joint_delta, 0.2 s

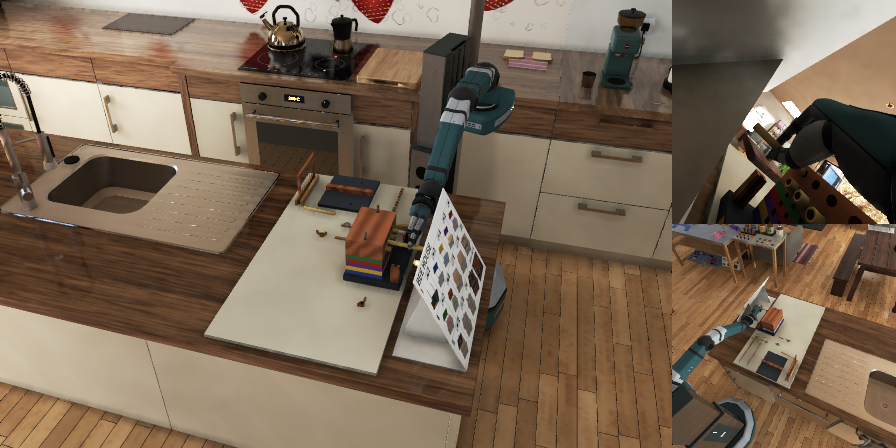R joints 81 75 49 -35 -6, 213 -873 144, 7 -81 -59, 17 -57 80, 0, tips 17 36 124, 17 58 125, 7 45 63. Torso joints 718. Base. Camera 800 -2129 1227, -45 67 -59, 84 54 -2

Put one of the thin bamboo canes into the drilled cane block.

R502502496502500499t501510497i501491497m500500500 B500500500
